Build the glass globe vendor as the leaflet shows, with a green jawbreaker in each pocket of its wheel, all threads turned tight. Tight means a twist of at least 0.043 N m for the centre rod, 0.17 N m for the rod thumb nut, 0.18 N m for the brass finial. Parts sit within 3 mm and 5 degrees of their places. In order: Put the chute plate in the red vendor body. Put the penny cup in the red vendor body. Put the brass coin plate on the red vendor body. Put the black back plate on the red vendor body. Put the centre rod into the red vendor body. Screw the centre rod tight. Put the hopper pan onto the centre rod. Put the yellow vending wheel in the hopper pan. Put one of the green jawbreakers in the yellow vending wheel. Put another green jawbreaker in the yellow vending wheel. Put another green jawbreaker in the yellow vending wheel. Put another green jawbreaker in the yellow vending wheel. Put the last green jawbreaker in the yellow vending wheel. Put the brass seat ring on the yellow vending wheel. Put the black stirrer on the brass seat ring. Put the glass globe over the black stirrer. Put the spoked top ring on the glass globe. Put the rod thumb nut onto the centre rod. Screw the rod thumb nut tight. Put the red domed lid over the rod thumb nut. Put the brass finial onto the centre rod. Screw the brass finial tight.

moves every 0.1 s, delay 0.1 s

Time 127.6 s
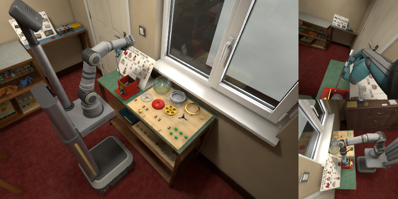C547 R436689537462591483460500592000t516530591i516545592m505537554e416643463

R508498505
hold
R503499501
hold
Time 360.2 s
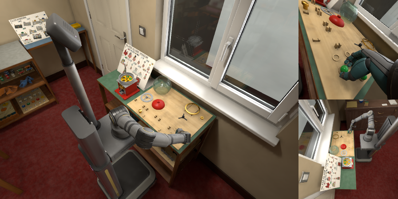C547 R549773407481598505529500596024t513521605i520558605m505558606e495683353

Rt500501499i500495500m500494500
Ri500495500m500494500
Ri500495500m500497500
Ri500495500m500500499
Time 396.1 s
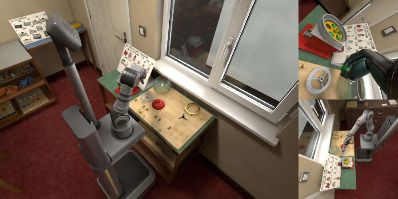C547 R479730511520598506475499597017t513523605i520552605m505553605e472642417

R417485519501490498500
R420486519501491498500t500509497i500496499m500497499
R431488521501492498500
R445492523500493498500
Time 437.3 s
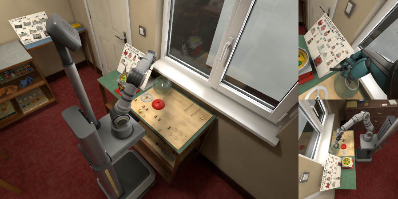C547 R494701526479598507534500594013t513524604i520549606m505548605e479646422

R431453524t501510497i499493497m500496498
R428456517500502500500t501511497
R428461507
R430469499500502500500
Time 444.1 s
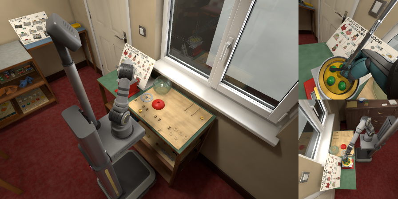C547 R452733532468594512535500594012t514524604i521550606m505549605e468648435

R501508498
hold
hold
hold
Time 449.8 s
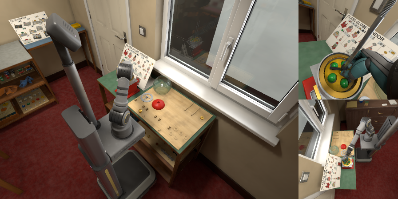C547 R452736531468594512536500593016t513525605i520554606m505553605e466648436

Rm500496500
Ri500501500m500496500
Rm500495500
Rt500504499m500500499
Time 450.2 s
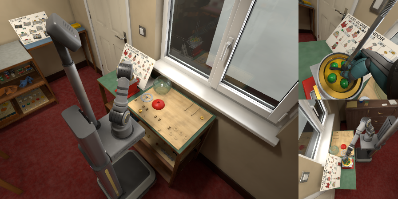C547 R452736531468594512536500593016t513523605i520555605m505549606e466648436

Rt500507499i499498500m500499499
Rt500506499
Rm500498499
R500499500500499500500m500497499
R500500500500497500500t501505499
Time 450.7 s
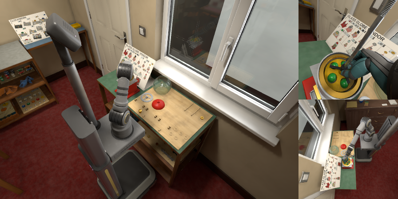C547 R452736531468594512536500593014t512526605i519554605m505549605e466648436

R501500500500495500500i500497499
R501500500500493500500
R501500500500492500500t501507498m500496498
R500499500500493501500
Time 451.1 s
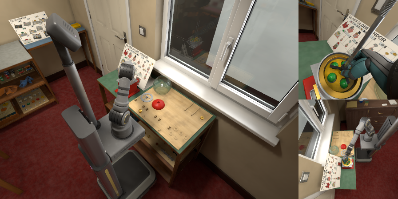C547 R452736531468594510531500595013t513526605i520553605m505549605e471650436

R500499500500494501500
Rt500503499i500499499m500498499
Rt500499500i500499500m500499500
R500499500500499500500t500499500i500501500m500501500
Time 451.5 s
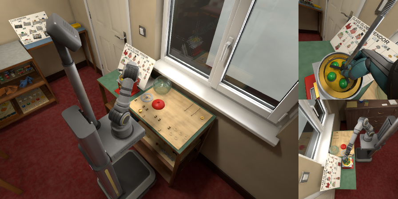C547 R452736531467594508525500597013t512526604i520554605m505549605e474651436

Rt500498500i500502500m500502500
Rt500498500i500503500m500503500
Rt501497500i500503500m500504500
Rt501494500i500506500m500511500
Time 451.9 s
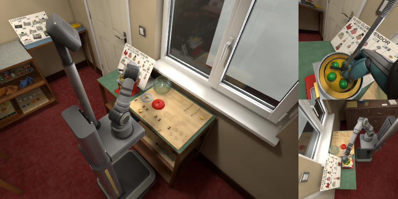C547 R452736532467594508524500597018t512523604i520556605m505551605e474651436

Ri500504500
Rt500497500m500506500
hold
hold
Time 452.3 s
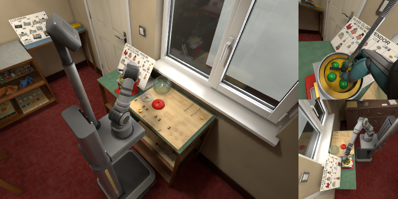C547 R452736532467594508524500597030t513518605i520561605m505561605e474651436

hold
R501495499
R502490499
R507483498e510497490
R514477496
R528478494
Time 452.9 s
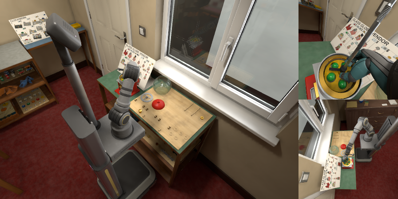C547 R453732531467594508524500597030t513518605i520561605m505561605e477650434

R541481493
R553488494
R559493495
R553496497
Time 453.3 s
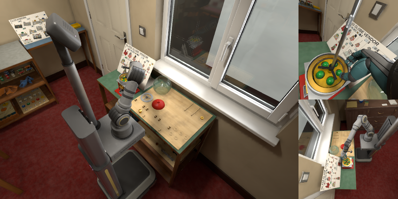C547 R468727529467594508524500597030t513518605i520561605m505561605e486651428

R541498498
R525499499
hold
hold
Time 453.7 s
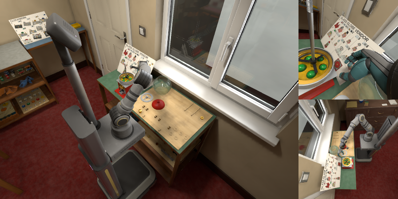C547 R478727529467594508524500597030t513518605i520561605m505561605e492654426

hold
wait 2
Rt500497500i500504501m500497499
Rt500488501i498514502m499486489
Rt500479501i495522501m499476472
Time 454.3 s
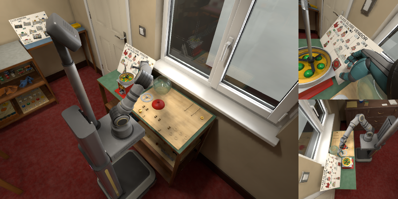C547 R478727529467594508524500597032t513517605i520563606m505559604e492654426

Rt500476499i494522498m500481465
Rt500482497i495514496m501491471
Rm501498487
Rt500496499m501499495
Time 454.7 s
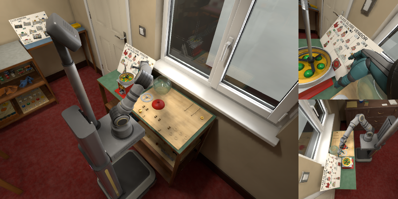C547 R478727529467594508524500597058t513491604i513586605m505536565e492654426

Rm500500497
hold
hold
R509500500t500503501i499497500
R519501500500501500500t500508501i499492500
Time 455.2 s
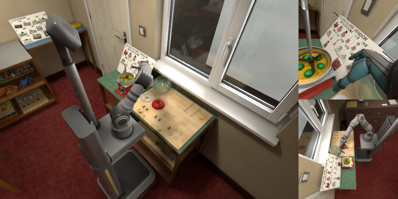C547 R479727529467594508524500597058t513490603i513584605m505536563e492655426

R538502501500504500500t500511501i500490500
R554504501500506499500t500512500
R568505501500509499500t500506500i500499500
R575506502500510498500t501521499i501483499m500500498
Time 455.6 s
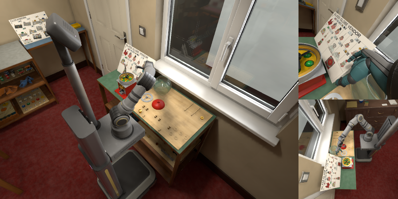C547 R493728529468594510529500596040t513503604i513575606m505536562e497658425

R579506502499511498500t500503500i500498500m500501500
R578507502499511498500t501515499i501487499m500500499
R573509501499510498500t500493500i500508500m500500501
R564511501500508499500
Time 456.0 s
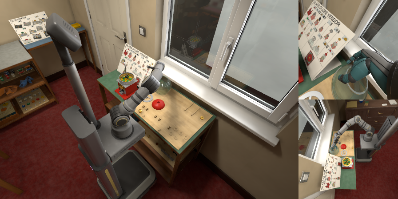C547 R517730530471595512540500592024t513514604i513565606m505537562e503665426

R547512500500505499500i499509500
R529511500500503499500
R514507500500502499500
R506504500
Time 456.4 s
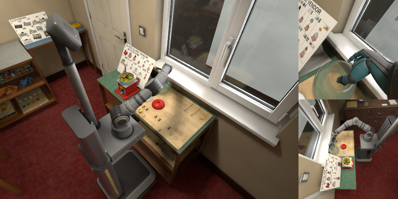C547 R529733530472595513544500590037t513506605i512573606m505537562e506671428

hold
hold
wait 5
R499499499
hold
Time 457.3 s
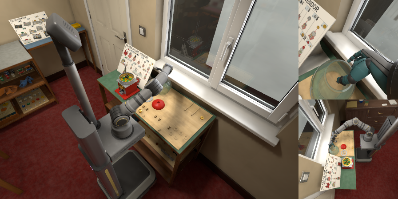C547 R530734531472595514545500589037t513506605i512573606m505537562e506671428

hold
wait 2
R500503500
R500507500
R500514500
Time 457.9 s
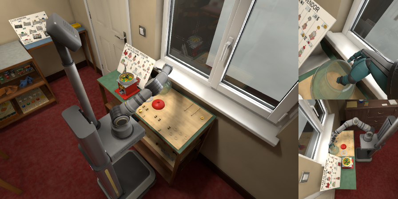C547 R530734530472595514545500589037t513506605i512573606m505537562e506671428

R500519500
R500523500
R500523500
R500520500
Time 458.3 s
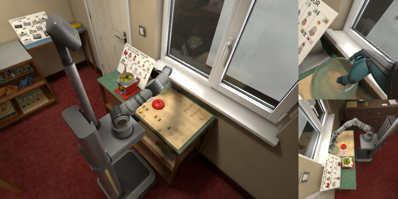C547 R529740531472595514545500589037t513506605i512573606m505537562e507674429

R500517500
R500511500
R501506500
hold
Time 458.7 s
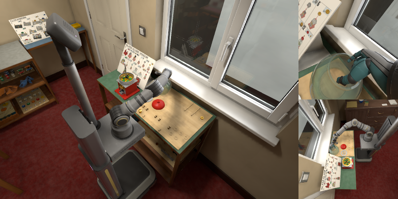C547 R529745531472595514545500589037t513506605i512573606m505537562e508676430

hold
Rt499499500
R500500499
Ri500501499
Rt499498499
Rt500496500i500504500
Rt500488500i500511500
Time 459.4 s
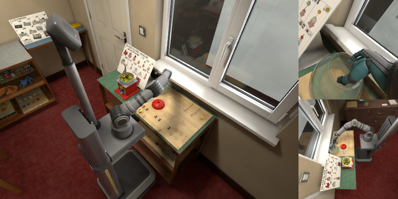C547 R530746531472595514545500589036t513506605i512574606m505537562e508676430

Rt500480498i501518498
Rt500477495i501520495
Rt500478493i501520493
Rt501478492i502519492
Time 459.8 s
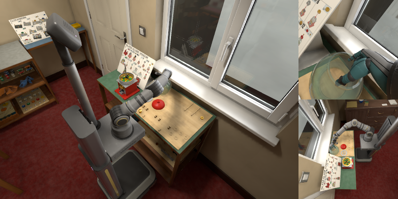C547 R530746531472595514545500589046t513500606i513580606m505537562e508676430

Rt501477490i502520491
Rt501475489i502522490
Rt500474488i501523489
Rt495474488i501525488
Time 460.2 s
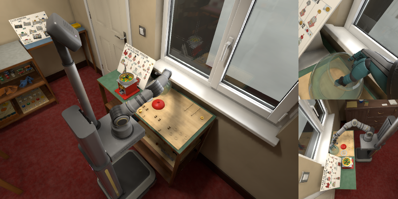C547 R530746531473595514545500589049t514497604i513580606m505537562e508676430

Rt498474488i501526487
R500497499t497474488i501528486
R499495499t503473487i502529485
R498493497t503472486i501530484e501498495
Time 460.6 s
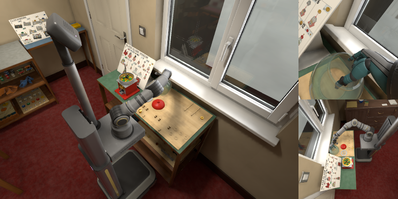C547 R529746531472595514545500589050t511496605i513581606m505537562e508676430

R496488496t504471485i502531483
R495484494t501470484i502532482
R494481493i502532482
R495483493t500469484i502532481
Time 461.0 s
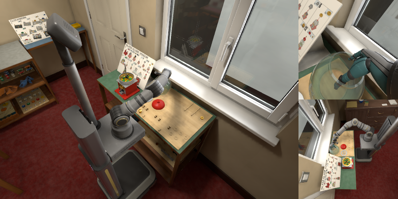C547 R528743529473595514545500589053t513495604i513583606m505537562e507673428

R496486494t501470484i502533480
Rt501470485
R499494498t501470485i502534479
Ri502534479
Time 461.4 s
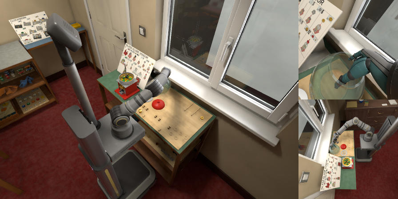C547 R527740528472595514545500589050t512497605i513583606m505537562e507671426

Ri502534479
Rt502470485
Ri502533478
hold
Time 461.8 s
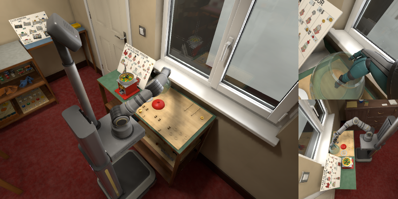C547 R527740528472595514545500589051t513497605i513584605m505537562e507671427

hold
Rt502469484
hold
Rt502468484
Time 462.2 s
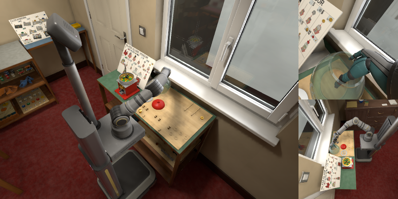C547 R527740528472595514545500589052t513497605i513585605m505537562e507671427

hold
Rt501468484i503532479
Ri503532479
Ri503532479
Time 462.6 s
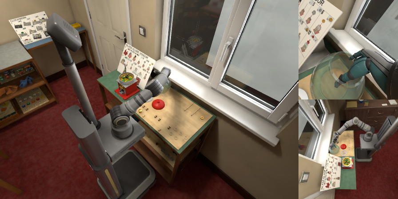C547 R527740528472595514545500589051t513497605i513585605m505537562e507671427

Rt501468484i503532479
Ri503532479
Ri502532479
Ri502532479
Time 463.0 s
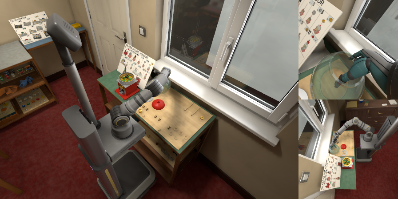C547 R527740528472595514545500589051t513497605i513585605m505537562e507671427

R499494499i502532479
R497488499i502532479
R493476499i502532479
R488460499t502468484i502532479
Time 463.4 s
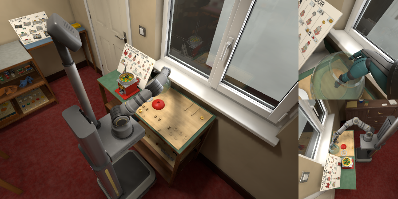C547 R526738528472595514545500589051t513497605i513585605m505537562e506670426

R482446499501500500500i502532479
R477437500i502532479
R472433502i502532479
R469432504i502532479
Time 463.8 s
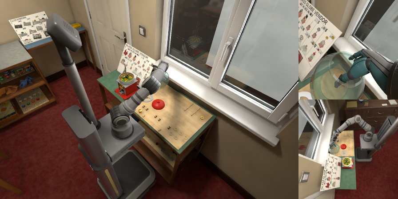C547 R520720529473595515545499589051t514497605i513585605m505537562e500661424

R467432506i502532479
R465433507i502532479
R463434508501500500500i502532479
R462435508i502532479
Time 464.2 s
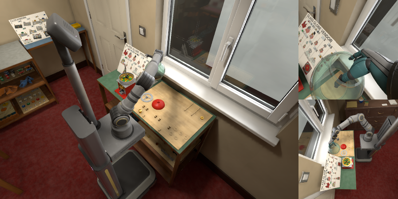C547 R507697532472595515545499589051t514497605i513585605m505537562e492653424

R460436508i502532479e479488505
R459437507501500499500i502532479e480491507
R457438506t501468484i502532479
R455440504i502532479
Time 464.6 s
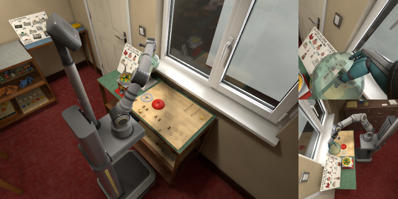C547 R494678534473595515545498589050t514498605i513585605m505537562e485650426

R452441502502500500500i502533478
R449444500i502533479
R447448497502500499500t502467484
R443455494
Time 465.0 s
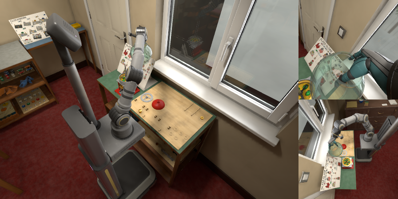C547 R478661535474595517545497589050t514498605i513585605m505537562e477648429

R439462492
R436470490501500500500
R439481490501500500500
R449498491
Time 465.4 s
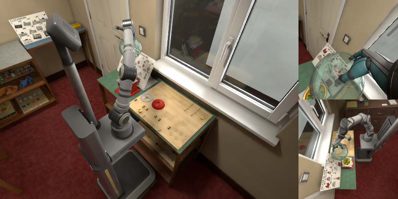C547 R460654533474595517545496589050t514498606i513585605m505537562e469646430

R463516494
R479534496
R491547497i503533478
R498555498i503533478
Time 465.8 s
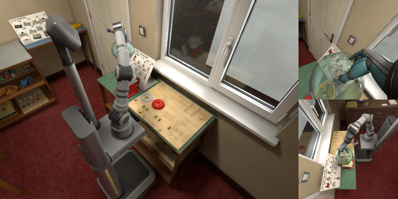C547 R450662532475595518545495589049t514499606i513584605m505537562e466643425

R501558498
R502559498e501497491
R502559498t501467484e503499495
R502558498
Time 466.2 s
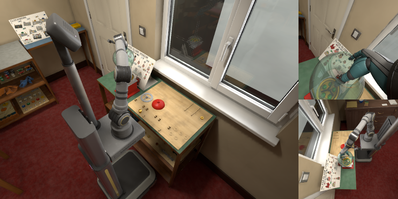C547 R450682532475595518545495589049t514498606i513584605m505537562e466642422

R502556498i502533478
R501551498
R501542498
R501529498
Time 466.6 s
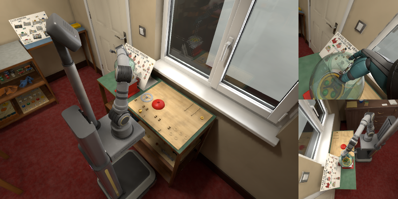C547 R450701532475595518545495589049t514499606i513584605m505537562e467642423

R501517498
hold
Rt501467484
hold
